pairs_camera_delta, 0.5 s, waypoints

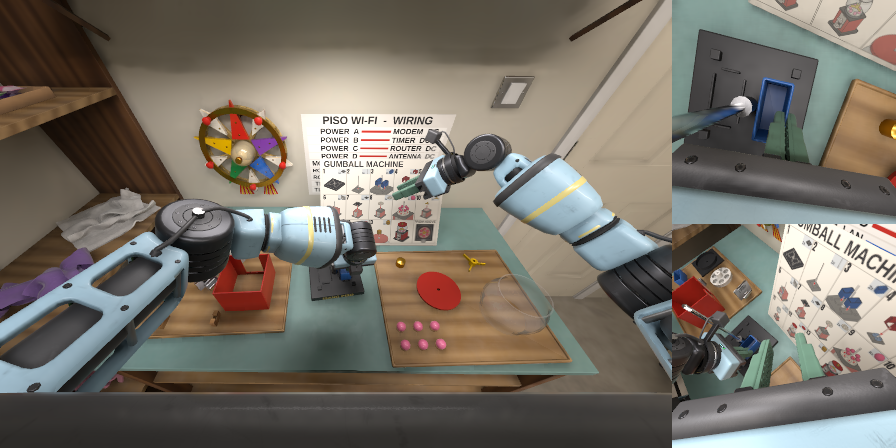R 172 -87 600, -63 26 73, 49 -60 63, 29. L 43 132 687, -4 45 89, 99 -10 10, 2. Base. Head 0 44. Camera 628, 0 -72 -70

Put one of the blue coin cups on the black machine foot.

R: position x=+0 y=-1 z=+0 | L: position x=+0 y=+2 z=+3 rotation rx=+0.4 ry=+0.0 rz=+0.0 grip=+11 | base forward=+0 left=+0 turn_left=+0.0
